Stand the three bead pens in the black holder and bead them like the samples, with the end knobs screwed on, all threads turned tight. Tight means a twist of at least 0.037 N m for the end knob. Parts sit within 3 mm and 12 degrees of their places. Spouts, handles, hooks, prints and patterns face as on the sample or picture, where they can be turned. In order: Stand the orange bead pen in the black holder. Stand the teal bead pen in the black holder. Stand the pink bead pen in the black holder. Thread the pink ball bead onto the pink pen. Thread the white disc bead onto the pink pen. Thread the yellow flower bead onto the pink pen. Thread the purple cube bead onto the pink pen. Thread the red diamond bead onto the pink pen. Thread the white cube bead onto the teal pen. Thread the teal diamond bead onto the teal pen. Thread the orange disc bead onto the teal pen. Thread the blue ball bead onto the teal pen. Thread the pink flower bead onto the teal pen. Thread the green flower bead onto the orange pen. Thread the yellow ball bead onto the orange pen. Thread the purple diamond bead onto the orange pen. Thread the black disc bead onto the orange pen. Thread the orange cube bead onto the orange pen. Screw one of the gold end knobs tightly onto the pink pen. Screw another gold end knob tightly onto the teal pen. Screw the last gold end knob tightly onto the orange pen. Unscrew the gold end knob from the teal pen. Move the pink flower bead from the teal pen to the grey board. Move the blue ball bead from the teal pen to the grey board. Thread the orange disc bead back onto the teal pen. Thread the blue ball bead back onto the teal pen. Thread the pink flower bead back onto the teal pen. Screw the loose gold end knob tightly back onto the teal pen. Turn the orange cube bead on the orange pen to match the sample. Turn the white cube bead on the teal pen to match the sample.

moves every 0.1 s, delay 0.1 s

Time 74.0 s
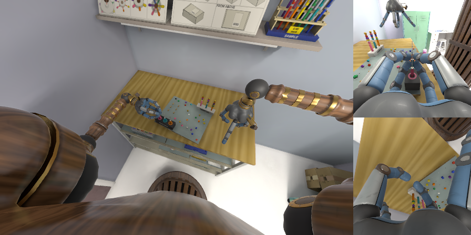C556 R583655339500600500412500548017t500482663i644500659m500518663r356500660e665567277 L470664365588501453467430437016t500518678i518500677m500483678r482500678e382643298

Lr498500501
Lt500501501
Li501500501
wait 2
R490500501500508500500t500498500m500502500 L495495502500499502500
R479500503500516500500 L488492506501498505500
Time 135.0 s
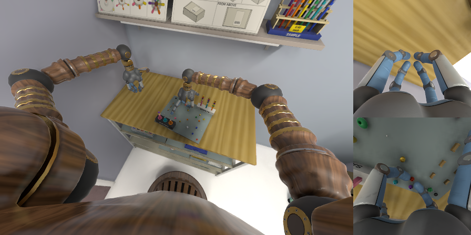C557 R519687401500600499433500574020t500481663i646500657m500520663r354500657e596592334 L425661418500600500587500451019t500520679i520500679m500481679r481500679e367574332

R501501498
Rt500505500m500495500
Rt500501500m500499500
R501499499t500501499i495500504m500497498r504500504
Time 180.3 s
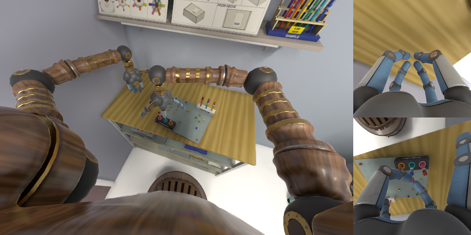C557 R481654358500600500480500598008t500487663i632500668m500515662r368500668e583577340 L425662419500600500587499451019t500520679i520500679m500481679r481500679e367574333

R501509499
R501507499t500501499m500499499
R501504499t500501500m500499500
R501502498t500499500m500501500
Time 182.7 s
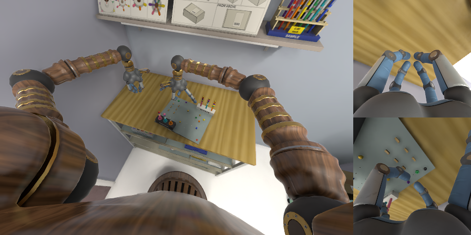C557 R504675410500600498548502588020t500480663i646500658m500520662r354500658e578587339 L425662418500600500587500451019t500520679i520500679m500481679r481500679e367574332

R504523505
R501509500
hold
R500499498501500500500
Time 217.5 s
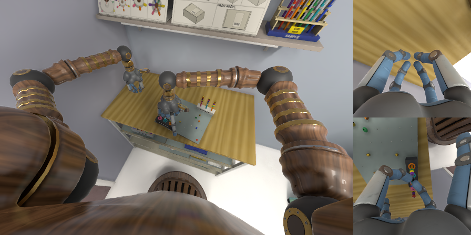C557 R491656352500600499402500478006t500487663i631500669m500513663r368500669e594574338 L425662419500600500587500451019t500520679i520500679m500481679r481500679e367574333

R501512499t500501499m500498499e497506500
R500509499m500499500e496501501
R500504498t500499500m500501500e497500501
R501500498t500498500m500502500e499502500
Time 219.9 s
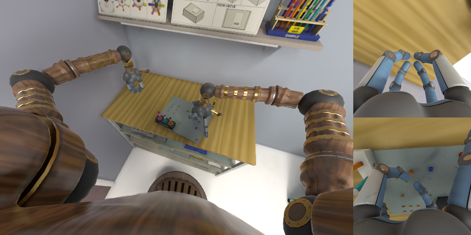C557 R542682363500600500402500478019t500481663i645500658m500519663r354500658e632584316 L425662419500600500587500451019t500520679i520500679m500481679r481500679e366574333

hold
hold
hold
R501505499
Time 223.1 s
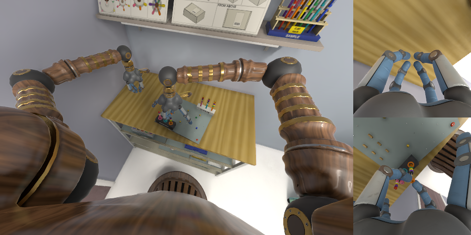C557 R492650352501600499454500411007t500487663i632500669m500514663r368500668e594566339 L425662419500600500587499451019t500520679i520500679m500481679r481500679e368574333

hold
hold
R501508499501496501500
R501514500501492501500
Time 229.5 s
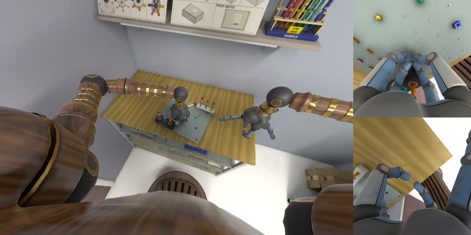C556 R601655329499600500461500408018t500481663i646500657m500519663r354500658e671554258 L506685361500600500593500464009t500514679i514500679m500485679r485500679e404594353

Lt500503500i503500500m500498500r498500500
Lt500503500i503500500m500497500r497500500
Lt500505500i505500500m500496500r495500500
Li503500500r497500500
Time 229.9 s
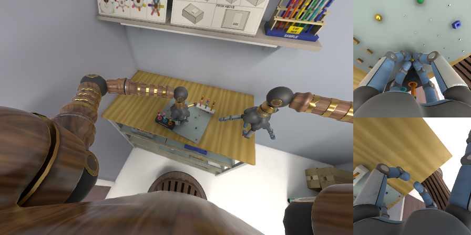C556 R601655329499600500461500408018t500481663i646500657m500519663r354500658e671554258 L506685361500600500593500464016t500518679i518500679m500482679r483500679e404594353

hold
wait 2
L499500500
Lt500496499i497500500m500503500r502500500
L499500499t500494499i495500500m500505500r504500500
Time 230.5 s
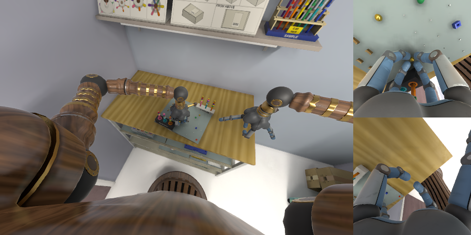C556 R601655329499600500461500408018t500481663i646500657m500519663r354500658e671554258 L506685361500600500593500464020t500520679i519500679m500480679r481500679e404594353

Lt500494500i495500500m500505500
L499500499t500496500i495500500m500505500r505500500
Lt500499499i497500498m500503498r503500498
Lt500496497i492500496m500508496r507500496
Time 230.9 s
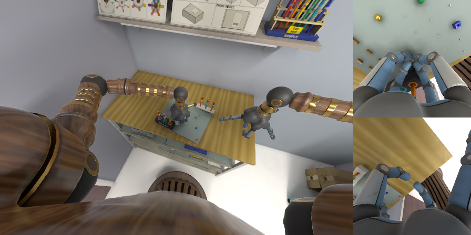C556 R601655329499600500461500408018t500481663i646500657m500519663r354500658e671554258 L506685361500600500593500464010t500514679i515500679m500485679r485500679e404594353

Li493500496m500507496r505500497
Li494500497m500506497
hold
hold
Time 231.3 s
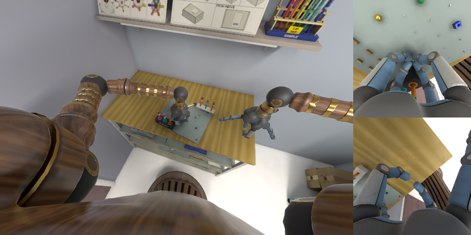C556 R601655329499600500461500408018t500481663i646500657m500519663r354500658e671554258 L506685361500600500593500464008t500514678i513500678m500486678r486500678e404594353

L499498499r505500497
L499496499
L499493499i494500497
L499490499m500506497
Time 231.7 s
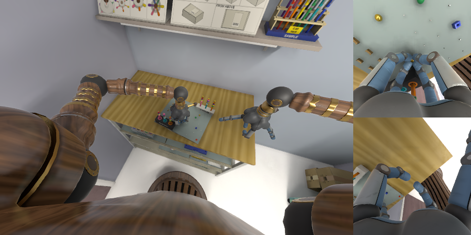C556 R601655329499600500461500408018t500481663i646500657m500519663r354500658e671554258 L506684361500600500593500464008t500514678i513500678m500486678r486500678e404594353

L499481499
L499471499500499500500e500484505
L498458499500498500500e499477506
L497447499500497500500e496473505
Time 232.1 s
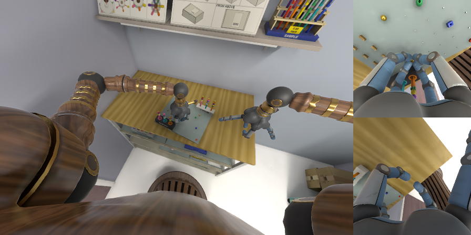C556 R601655329499600500461500408018t500481663i646500657m500519663r354500658e671554258 L506674361500600500594500465008t500514678i513500678m500486678r486500678e403587355

L487444500500496500500e488471501
L475448501499496501500e476474495
L460459502499495500500e464478486
L449472503500495500500e454483478
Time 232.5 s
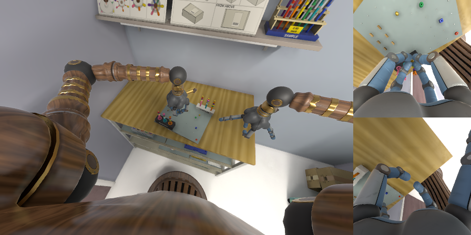C556 R601655329499600500461500408018t500481663i646500657m500519663r354500658e671554258 L499651362500600501596500470008t500514678i513500678m500486678r486500678e391575352

L444486503500495501500e453491473
L445495504499495501500e455497470
L456500503e464497474
L470501501499498500500
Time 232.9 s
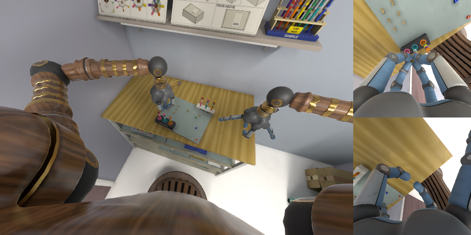C556 R602655329500600500461500408018t500481663i646500657m500519663r354500658e672554258 L476645364501600501597500478008t500514678i513500678m500486678r486500678e372572339

L485500500
hold
hold
L500499499500500501500
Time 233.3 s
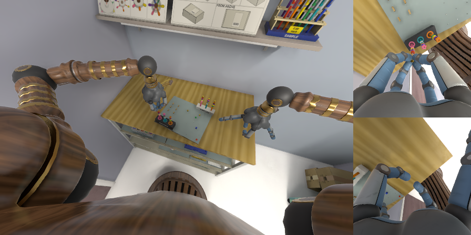C556 R602655329500600500460500408018t500481663i646500657m500519663r354500658e672554258 L470645364501600500598499479008t500514678i513500678m500486678r486500678e369572336

hold
L500504498
L501512498501500501500
L501515498
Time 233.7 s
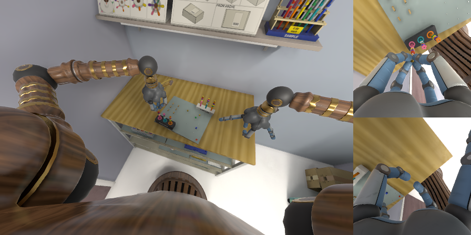C556 R602655329500600500461500408018t500481663i646500657m500519663r354500658e672554258 L470647364500600500598500479008t500514678i513500678m500486678r486500678e370573337

L500513498i494501497m501506497r505500498
L499508499
L499504499
L499502499
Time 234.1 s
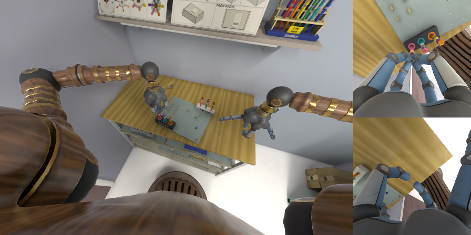C556 R602655329500600500461500408018t500481663i646500657m500519663r354500658e672554258 L471652363499600501598501479008t500514678i513501678m500486678r486500678e370576337

L500501499
L500501499
L500502499
L499502499
L499502499
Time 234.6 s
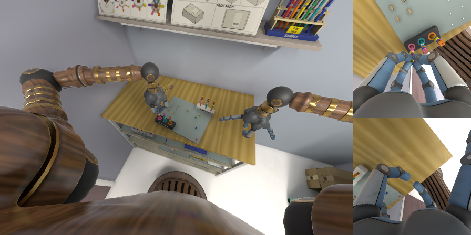C556 R602655329500600500461500408018t500481663i646500657m500519663r354500658e672554258 L471652364499600501598501479007t500514678i513501678m500487678r486500678e370576337

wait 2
L499502499500520500500t500496498i492500496m500507496r506501497e501493502
L499502499499540500500
L499501499499547500500
L499501499500548500500t500495498r506500497e503490503
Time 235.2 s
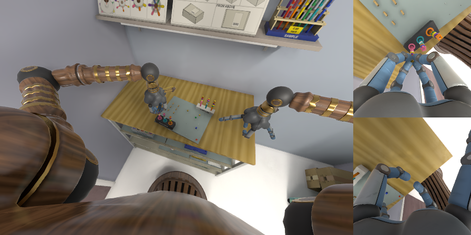C556 R602655329500600500461500408018t500481663i646500657m500519663r354500658e672554258 L470652364499600500582501443007t500514678i513501678m500487678r486501678e370573338

L499502500500548500500
L499501500499547500500e502488503
L499501499499547500500
L499502499500548500500
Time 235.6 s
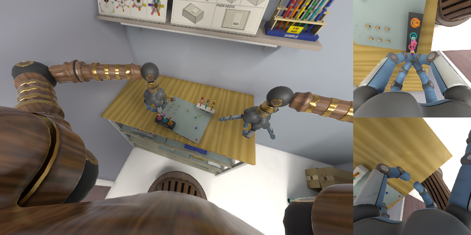C556 R602655329500600500461500408018t500481663i646500657m500519663r354500658e672554258 L471652364500600500523500403007t500514678i513500678m500487678r486501678e371567338

L499502499500548500500e503489503
L499501499500547501500
L499501500500547501500
L499502500499547500500e503492502
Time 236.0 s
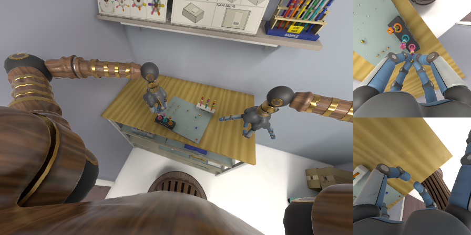C556 R602654329500600500461500408018t500481663i646500657m500519663r354500658e672554258 L470652364499600501453500412007t500514678i513500678m500487678r486501678e371562339

L499501499499547500500
L499501499500548500500
L499502499500548500500e503494502
L499502499500547500500
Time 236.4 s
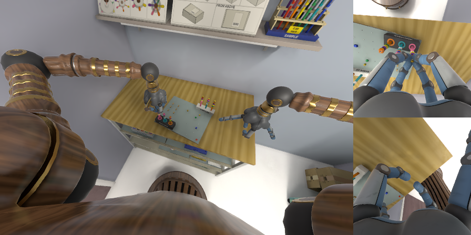C556 R602655329500600500460500408018t500481663i646500657m500519663r354500658e672554258 L470652364500600501406500466007t500514678i513500678m500487678r486501678e372559340

L499501499499547501500e503493503
L499501500499548501500
L499502500500548500500i493501496m501506497e503493502
L499501499500547500500
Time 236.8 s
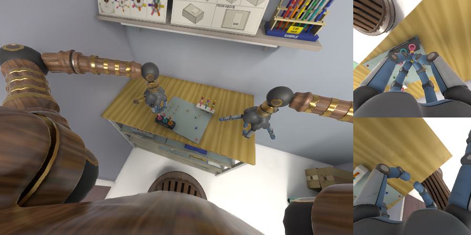C556 R602655329500600500460500408018t500481663i646500657m500519663r354500658e672554258 L470653364499600500407499538007t500514678i513500678m500487678r486501678e373555340

L499501499500547500500
L499501499500547500500e504496502
L498501500500547500500
L499501500499548500500e503494502
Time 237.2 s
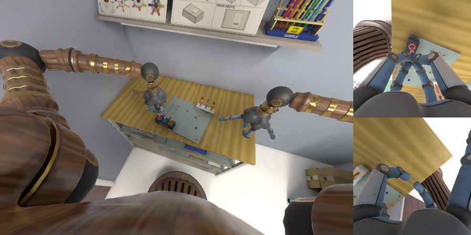C556 R602655329500600500460500408018t500481663i646500657m500519663r354500658e672554258 L470652364499600501455499589007t500514678i513500678m500487678r486501678e373553340

L499501499499548500500
L499501499500547500500e504495502
L499501499500547500500
L499501499500547500500e504496502
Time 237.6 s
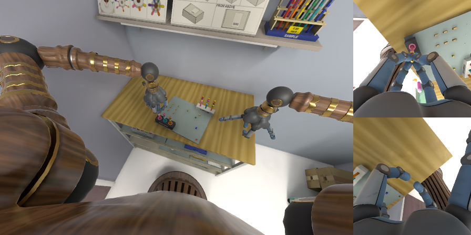C556 R602655329500600500460500408018t500481663i646500657m500519663r354500658e672554258 L470652364499600500526500596007t500514678i513500678m500487678r486501678e374550341

L498501500500547500500
L498501500500543500500
L499501499500526500500
hold
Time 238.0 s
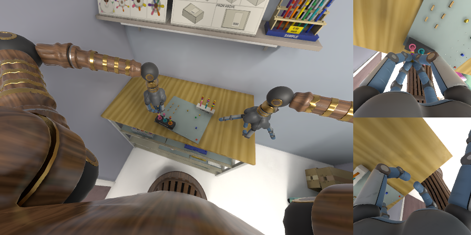C556 R602655329500600500461500408018t500481663i646500657m500519663r354500658e672554258 L470652364499600501579500561007t500514678i513500678m500487678r486501678e374548341

hold
L499500499
Lt499495497r507499496
hold
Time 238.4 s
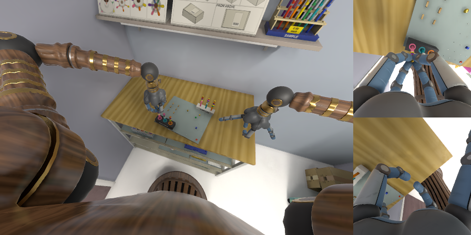C556 R602655329500600500461500408018t500481663i646500657m500519663r354500658e672554258 L470652364499600501581500558007t500514678i513500678m500487678r486501678e374548341

hold
hold
L499499499
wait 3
Lt500497498i495501497m501504498r504500498
L500500499t500499500i499500500m500501500r501500500
Lt500501500i501500500m500499500r499500500
Lt500501500i501500500m500498500r498500500
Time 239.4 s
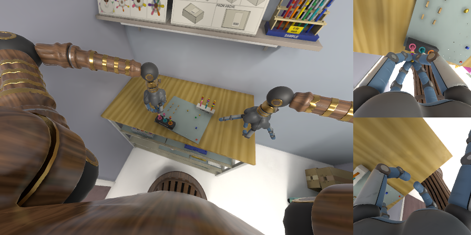C556 R602655329500600500461500408018t500481663i646500657m500519663r354500658e672554258 L470652364500600501581500558008t500514678i514500678m500486678r486500678e374548341

Lt500502500i502500500m500498500r498500500
hold
Lm500499500r499500500
Lt500501500i502500500m500499500
L499499499500494500500t500502500i502500500m500498500r499500500
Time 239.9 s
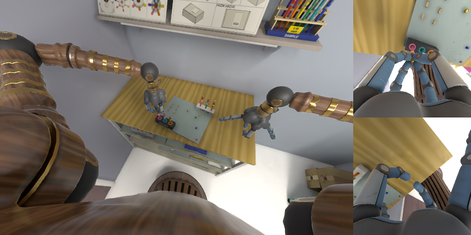C556 R602655329500600500461500408018t500481663i646500657m500519663r354500658e672554258 L470652364499600501581500558012t500516678i516500679m500484678r484500678e374548341

L499500499500477500500
L499501500500461500500r498500500e502506502
L500501500500455500500i501500500r499500500
L500500499500454500500r499500500
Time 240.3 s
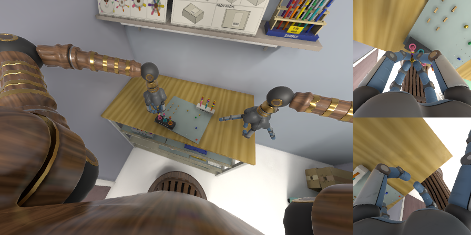C556 R602655329500600500461500408018t500481663i646500657m500519663r354500658e672554258 L470653364499600500550500587016t500518678i518500679m500482678r482500678e374550341

L499500499500454500500r499500501e501506501
L499500499500454500500
L499500499500453500500
L499499499501452501500e500506501
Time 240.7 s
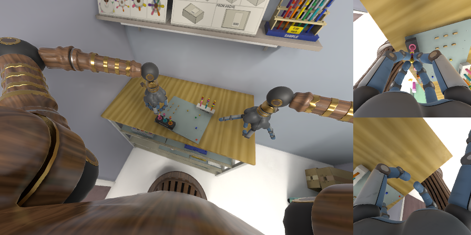C556 R602655329500600500461500408018t500481663i646500657m500519663r354500658e672554258 L470653364500600499481501598016t500518678i518500678m500482678r481500679e373554340

L500499499500453501500e501502502
L500500499500453500500
L500500499500452500500
L499500499500453500500e500507500
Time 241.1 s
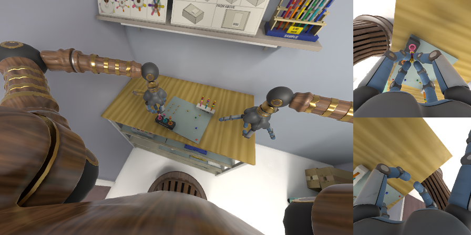C556 R602655329500600500460500408018t500481663i646500657m500519663r354500658e672554258 L470653364499600499419500559016t500518678i518500678m500482678r481500679e372557340

L499500499500454500500
L500499499500454500500
L500499499500454500500e499505500
L499500499501455500500
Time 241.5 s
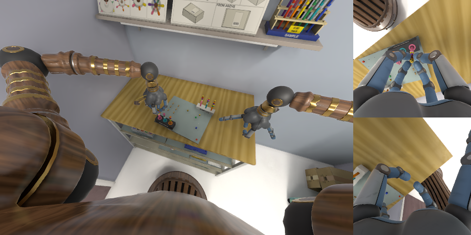C556 R602655329500600500461500408018t500481663i646500657m500519663r354500658e672554258 L470653364500600499400500491016t500518678i518500678m500482679r481500679e372558339

L499500499501455500500
L500500499500454500500e499509500
L499499499500454500500
L499499499500455500500
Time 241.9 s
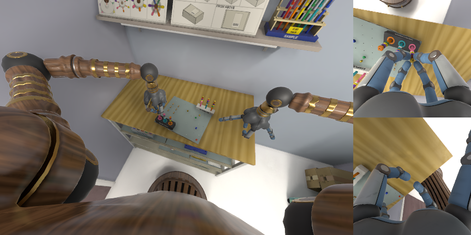C556 R602655329500600500461500408018t500481663i646500657m500519663r354500658e672554258 L470653364500600499430500428016t500518678i518500678m500482679r481500679e371562339

L500499499500455500500e500509500
L500500499500454500500
L499500499500454500500e501508500
L499500499500455500500
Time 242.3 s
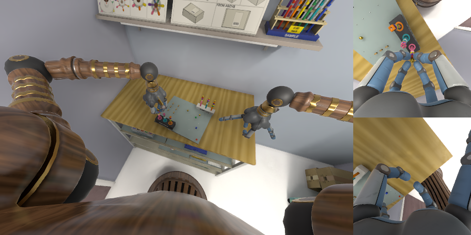C556 R602655329500600500461500408018t500481663i646500657m500519663r354500658e672554258 L470653364501600499494500400016t500518678i518500678m500482679r481500679e370566338

L499500499501455500500e499508499
L499500499501455500500
L500499499500455500500
L500499499500454500500e501511500
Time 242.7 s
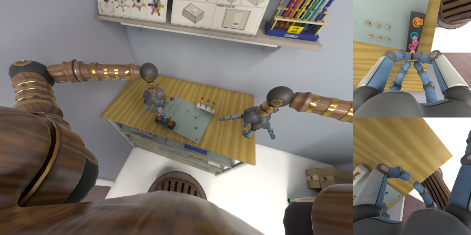C556 R602655329500600500461500408018t500481663i646500657m500519663r354500658e672554258 L470653364500600500560500420016t500518678i518500678m500482679r481500679e370571337

L500500499500454500500
L500500499501460500500e501508500
L499500499501470500500
L499499498500481500500t500496501i496500501m500504501r505500500
